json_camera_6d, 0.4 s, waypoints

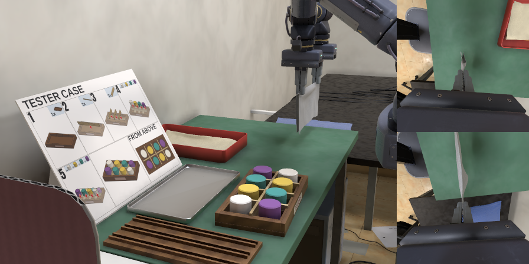R 395 -174 1613, 1 96 28, -89 -12 45, 2. L 308 -126 1454, 2 96 28, -89 -11 44, 2. Base. Camera 472, -2 -96 -28
{"right": {"position": [0.395, -0.174, 1.613], "rotation": [-0.463, 0.254, -0.849, -0.886, -0.118, 0.448], "gripper": 0.002}, "left": {"position": [0.308, -0.126, 1.454], "rotation": [-0.455, 0.262, -0.851, -0.890, -0.110, 0.442], "gripper": 0.002}, "base": [0.000, 0.000, 0.000]}

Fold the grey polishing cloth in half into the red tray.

{"right": {"position": [0.395, -0.187, 1.609], "rotation": [-0.463, 0.256, -0.849, -0.886, -0.115, 0.449], "gripper": 0.005}, "left": {"position": [0.308, -0.139, 1.450], "rotation": [-0.453, 0.264, -0.851, -0.891, -0.110, 0.440], "gripper": 0.005}, "base": [0.000, 0.000, 0.000]}
